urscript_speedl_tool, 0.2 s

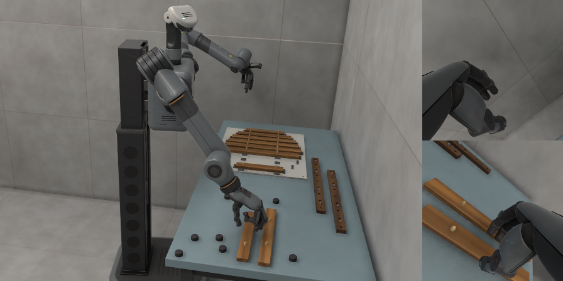R 147 764 1193, 0 100 0, 98 0 -19, 39, tips 17 19 123, 26 75 124, 6 75 125, -13 40 66. L 225 646 2340, 0 100 0, -26 0 -97, 40, tips 17 -18 124, 26 -75 124, 6 -75 125, -13 -40 66. Base. Camera 814, 2 38 93, 100 -4 0

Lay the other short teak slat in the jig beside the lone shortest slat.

speedl(in_tool([0.008, 0.002, 0.054, -0.11, -0.01, 0.00]), a=5) # right
rq_move(149) # right
set_thumb([0.000, 0.000, 0.000]) # right
set_index([0.000, 0.000, 0.000]) # right
set_middle([0.000, 0.000, 0.000]) # right
set_ring([0.000, 0.000, 0.000]) # right
speedl(in_tool([0.000, 0.000, 0.000, 0.00, 0.00, 0.00]), a=5) # left
rq_move(150) # left
set_thumb([0.000, 0.000, 0.000]) # left
set_index([0.000, 0.000, 0.000]) # left
set_middle([0.000, 0.000, 0.000]) # left
set_ring([0.000, 0.000, 0.000]) # left
set_base([0.000, 0.000, 0.00])
